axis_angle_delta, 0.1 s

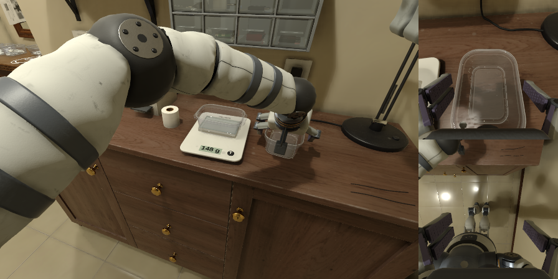R 324 -113 336, 0 0 -100, 0 -100 0, 120. L 652 -15 38, 67 -6 -74, -9 -100 0, 120. Camera 141 29 362, 76 27 -60, 34 -94 0

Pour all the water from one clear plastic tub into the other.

right position: 0.0 0.0 0.0
left position: -0.3 0.0 0.8; gripper: 12.0
